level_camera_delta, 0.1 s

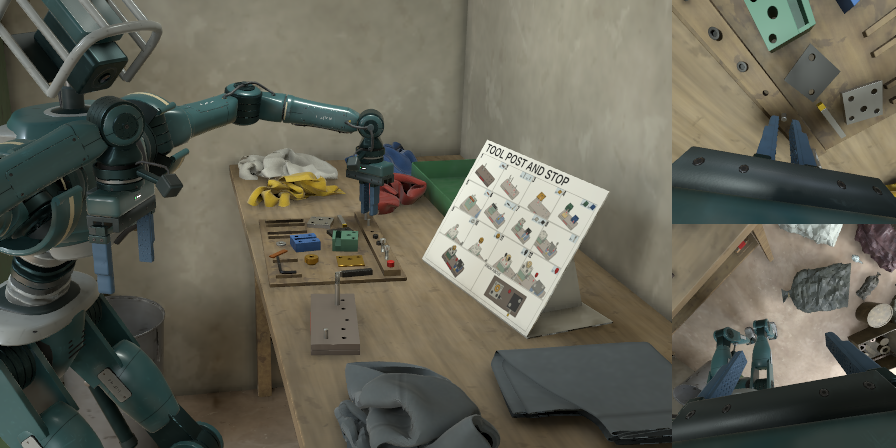R -290 460 1147, 0 100 0, -25 0 -97, 110. L 82 654 2018, 0 100 1, -74 -1 67, 17. Base. Camera 1519, 0 32 95, 100 0 0

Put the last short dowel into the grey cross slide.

R500500500 L500507500500500500500 B500500500
